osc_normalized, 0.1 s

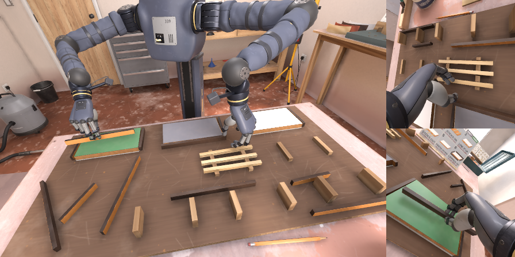R 597 -65 68, 11 8 -99, 78 61 14, 5, tips 15 37 124, 24 56 125, 5 56 125, -10 40 60, -21 40 54. L 457 411 78, -15 -40 -90, -30 -85 43, 31, tips 15 -24 124, 23 -70 126, 6 -69 125, -10 -40 66, -21 -39 60. Base. Camera 900 497 482, -70 -35 -63, -40 91 -6

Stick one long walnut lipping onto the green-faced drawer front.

[-0.139, -0.039, -0.012, 0.001, 0.000, -0.040, 1.00, 0.000, 0.000, 0.000, 0.000, 0.007, 0.003, 0.000, 0.000, 0.000, 0.000, 0.003, -0.012, -0.001, 0.004, -0.006, 0.000, 0.000, 0.000, 0.000, 0.000, 0.000, 0.35, 0.000, 0.000, 0.000, 0.000, 0.000, 0.000, 0.000, 0.000, 0.000, 0.000, 0.000, 0.000, 0.000, 0.000, 0.000, 0.000, 0.000, 0.000]
